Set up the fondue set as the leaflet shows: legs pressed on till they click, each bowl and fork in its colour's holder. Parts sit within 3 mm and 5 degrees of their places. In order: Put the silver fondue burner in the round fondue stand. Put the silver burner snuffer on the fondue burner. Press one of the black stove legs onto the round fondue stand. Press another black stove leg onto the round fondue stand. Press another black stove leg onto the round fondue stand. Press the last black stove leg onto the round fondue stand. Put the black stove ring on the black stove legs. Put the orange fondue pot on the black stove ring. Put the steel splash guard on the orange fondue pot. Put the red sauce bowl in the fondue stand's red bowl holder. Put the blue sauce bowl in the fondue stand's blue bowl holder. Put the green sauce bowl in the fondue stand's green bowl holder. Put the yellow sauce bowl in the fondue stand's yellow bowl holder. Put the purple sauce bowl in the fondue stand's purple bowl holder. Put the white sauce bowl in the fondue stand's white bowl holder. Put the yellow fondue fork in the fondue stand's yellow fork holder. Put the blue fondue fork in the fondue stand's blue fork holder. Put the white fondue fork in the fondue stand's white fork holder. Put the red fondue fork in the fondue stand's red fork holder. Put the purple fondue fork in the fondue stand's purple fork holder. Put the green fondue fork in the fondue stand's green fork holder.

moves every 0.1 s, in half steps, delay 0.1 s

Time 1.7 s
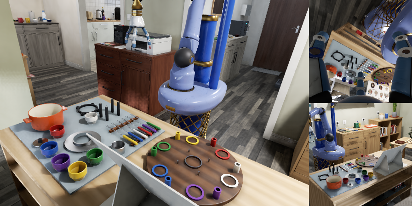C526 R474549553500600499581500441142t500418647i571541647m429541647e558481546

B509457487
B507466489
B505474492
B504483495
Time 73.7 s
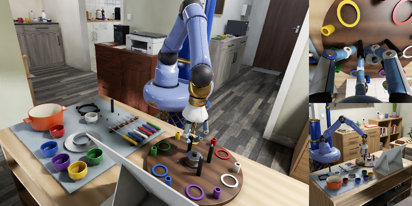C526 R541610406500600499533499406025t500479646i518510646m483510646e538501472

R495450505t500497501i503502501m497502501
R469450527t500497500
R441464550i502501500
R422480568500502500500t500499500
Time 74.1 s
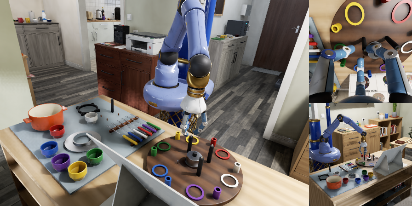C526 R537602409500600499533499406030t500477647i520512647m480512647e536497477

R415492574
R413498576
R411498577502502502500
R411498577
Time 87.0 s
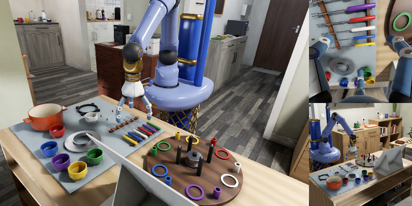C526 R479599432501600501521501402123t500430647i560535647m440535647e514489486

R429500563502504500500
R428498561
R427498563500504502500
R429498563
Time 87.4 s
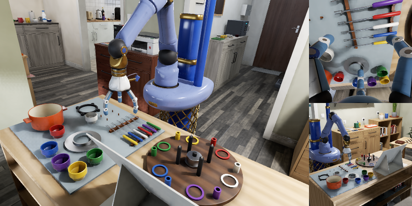C526 R466599443501600501519501402123t500430647i560535647m440535647e509488490

R429500563500504500500
R428500561
R429500563e473504509
R429500563500502502500
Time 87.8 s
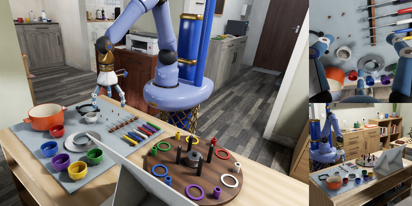C526 R451599456501600501517501401123t500430647i560535647m440535647e502487494

R428500561500504502500
R427502563
R429504563500504500500
R429508563
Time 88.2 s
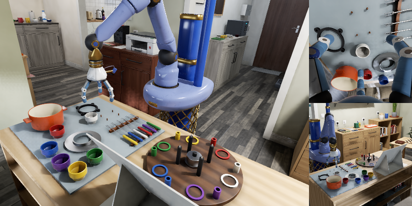C526 R434599471501600501514500401123t500430647i560535647m440535647e494489497

R431514563500504502500
R434524558500504502500
R439534553
R446546547500502500500
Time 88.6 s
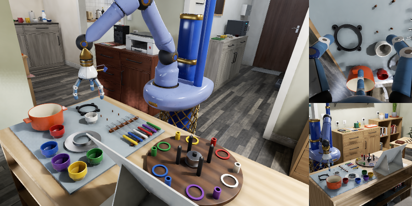C526 R422603482501600501512501401123t500430647i560535647m440535647e486492498

R457552539
R472554526498502502500e464530491
R488550513e475524489
R497532505500502502500
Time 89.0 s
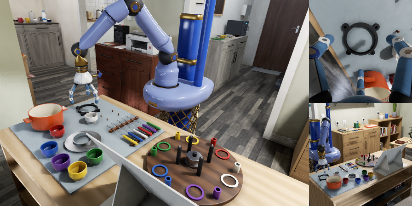C526 R414615489500600500511500401124t500430647i560535647m440535647e475500497

R500512500
hold
hold
R506512501
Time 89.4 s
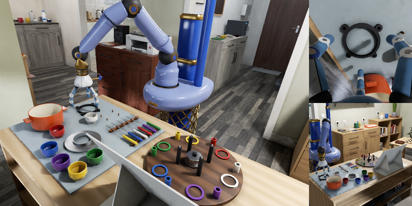C526 R414617489500600500511500401124t500430647i560535647m440535647e474501496

R511524502
R509528502
R502526502
R500526500
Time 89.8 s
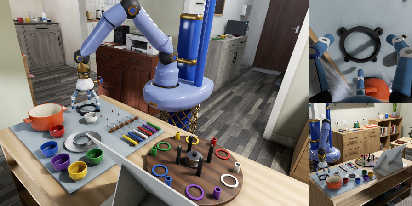C526 R415621489500600500511500401124t500430647i560535647m440535647e473502496

R500524500t500504500i499499500m501499500
R502520500t500506500i497498500m503498500
R502518500
Rt500501500i500500499m500499500
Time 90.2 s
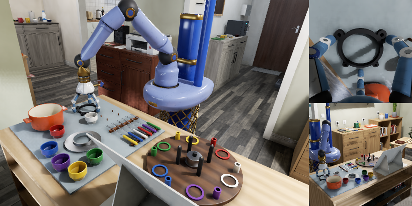C526 R415627489500600500511500401117t500435647i558533647m442534647e470505495

Rt500504501i493496501m507495501
Rt500512501i483490501m517490501
Rt500516501i479488501m522487501
Rt500522498i470483497m530483497
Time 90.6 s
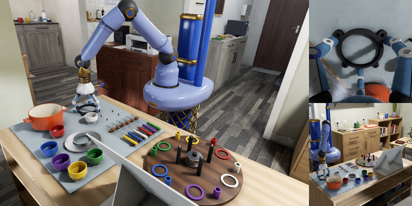C526 R415626489499600500511500401103t500441647i551530647m448530647e470505495

Rt500525497i468481494m532481495
R500500502
R500494502i469481495
R500482502t500522498i471482496m530483496
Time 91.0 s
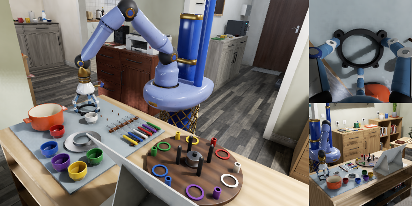C526 R415626489500600500511500401100t500442647i549529647m450529647e470505495

R500472500500500500500t500519499i475485497m526485497
R500466500t500516499i478487498m522487498
R500466500t500514500i481488499m519488499
R500476500t500513499i483489499m518490499
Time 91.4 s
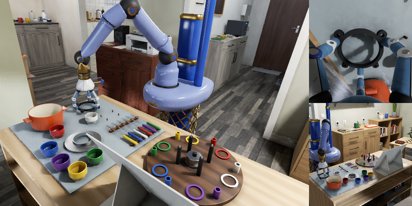C526 R415621489500600500511500401100t500442647i550529647m450529647e472502496

R500490500t500512500i485490500m516491500
Rt500512500i485491500m515491500
Rt500512500i486492500m515492500
R500494500i484491500m515491500
R502474498t500513500i483490499m516490499
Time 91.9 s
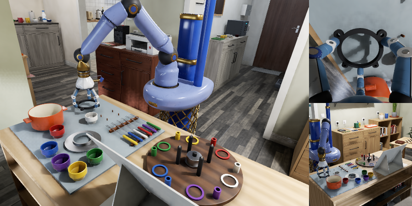C526 R415619489500600500511500401101t500441647i550528648m450529647e474501497

R509448492500498500500m517490499
R525428481500496500500t500514500i482489499
R542420467500494500500m518490499
R562430451500494500500
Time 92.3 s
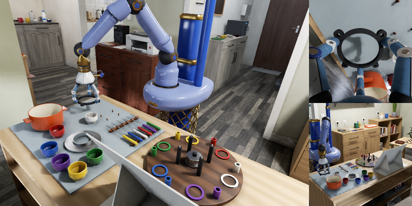C526 R417610487500600500512500401101t500441647i550528648m450529647e479496498

R576448442502494500500
R583466435
R586478432500496498500e558480495
R588488432500494498500
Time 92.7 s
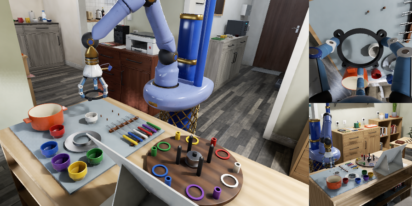C526 R432599476499600500515501401101t500441647i550528648m450529647e493488500

R590496431500494498500
R589498434500494498500
R589498434500494498500i483489499m517489499
R589498434500494500500
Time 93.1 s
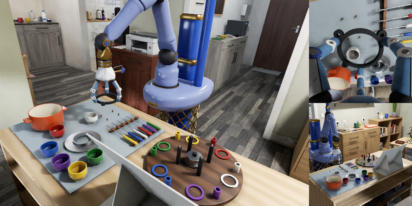C526 R451597462500600500519500402101t500441647i550528648m450529647e503485498

R588500432500494500500
R588500432500494498500
R588498432
R587498434500496498500
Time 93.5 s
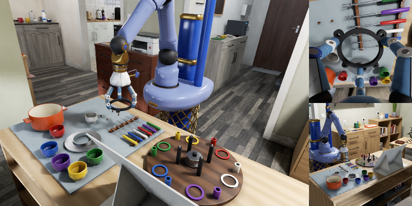C526 R469597448499600500523501403101t500441647i550528648m450529647e510485496

R588498432498494500500
R588500432498494500500e535510473
R588500432500494498500
R589500434500494498500
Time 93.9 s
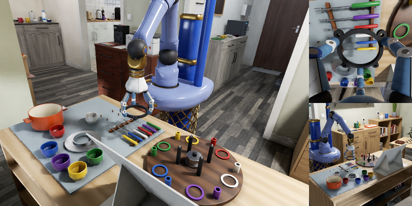C526 R490597432499600500527500404101t500441647i550528648m450529647e519487489

R588500432
R589498434498496500500
R588498432498494500500
R588498432498494498500
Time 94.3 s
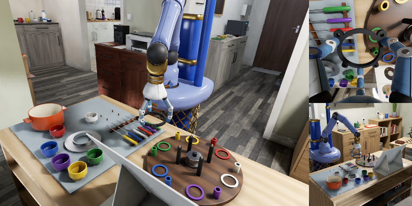C526 R506597419500600500530501404101t500441647i550528648m450529647e523490484

R588500432500494498500
R587500434500494498500
R589500434498494500500
R587500434498494500500e541542461
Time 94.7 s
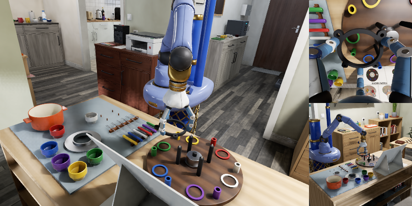C526 R527597403500600501534501406101t500441647i550528648m450529647e532499474

R581502437e539546462
R558510454498496498500e526540468
R535516473
R516512487
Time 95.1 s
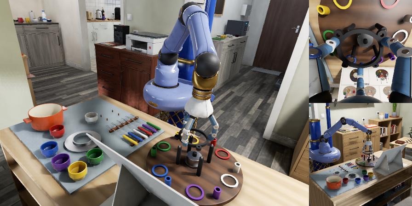C526 R541598393499600501537501407101t500441647i550528648m450529647e538506468

hold
hold
hold
R498508500
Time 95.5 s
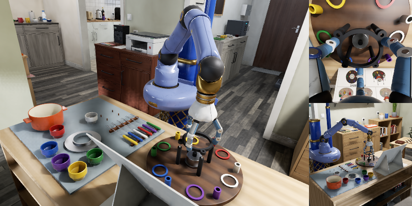C526 R543600391500600500537500407101t500441647i550528648m450529647e538508466

R498518500
R498520502
R500514502
R500510500i484489499m516489499
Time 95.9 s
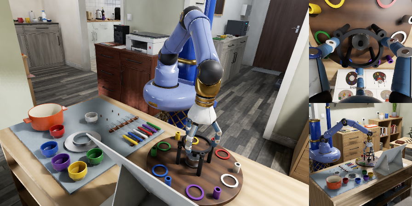C526 R543603391500600500537500407101t500441647i550528648m450529647e538509465

R500510500
hold
hold
R498500500t500510500i488492500m512492500
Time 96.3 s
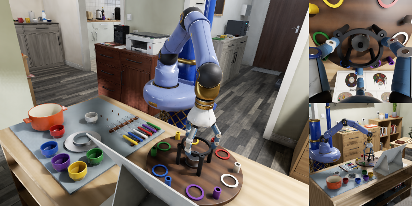C526 R543605391500600500537500407101t500441647i551528648m449528647e538510465

R498498500t500504500i496497500m504497500
Rt500499500i501500500m499500500
Rt500499500i501501500m499501500
Rt500498500i501501500m498501500
Rt500498500i502501500m498501500
Rt500493500i505503500m495503500
Ri508505500m495504500
Ri508505499
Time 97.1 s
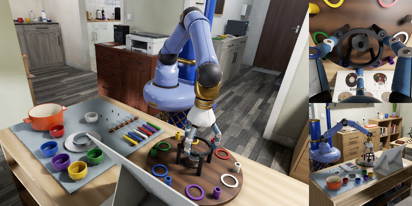C526 R543605391500600500537500407111t500435647i555531648m445531647e538509465

Ri503502499m498502499
R500496500i499500499
R495478503500502500500m499501499
R485456505i500501500m498501500
